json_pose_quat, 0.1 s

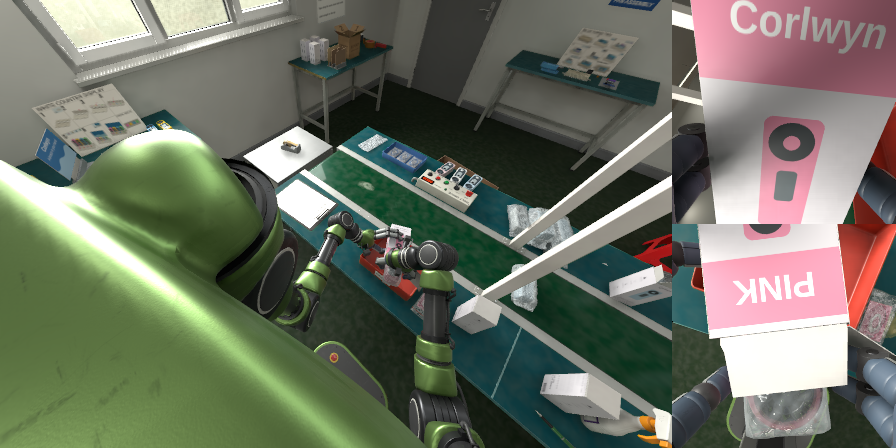R 447 129 223, 16 7 -98, 44 -90 1, 65, tips 0 -42 145, 12 40 147, -12 40 147. L 559 191 191, 58 -81 -3, -16 -8 -98, 65, tips 0 41 145, 12 -41 147, -12 -41 147. Base. Camera 85 52 946, 41 40 -82, 70 -71 0
{"right": {"position": [0.447, 0.129, 0.223], "rotation": [0.014, -0.971, -0.223, -0.087], "gripper": 0.065, "thumb": [0.000, -0.042, 0.145], "index": [0.012, 0.040, 0.147], "middle": [-0.012, 0.040, 0.147]}, "left": {"position": [0.559, 0.191, 0.191], "rotation": [0.155, -0.280, 0.662, -0.678], "gripper": 0.065, "thumb": [0.000, 0.041, 0.145], "index": [0.012, -0.041, 0.147], "middle": [-0.012, -0.041, 0.147]}, "base": [0.000, 0.000, 0.000]}

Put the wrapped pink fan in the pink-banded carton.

{"right": {"position": [0.432, 0.122, 0.238], "gripper": 0.068, "thumb": [0.000, -0.043, 0.145], "index": [0.012, 0.041, 0.147], "middle": [-0.012, 0.041, 0.147]}, "left": {"position": [0.559, 0.191, 0.192], "rotation": [0.152, -0.283, 0.660, -0.680], "gripper": 0.051, "thumb": [0.000, 0.034, 0.144], "index": [0.012, -0.036, 0.146], "middle": [-0.012, -0.036, 0.146]}}
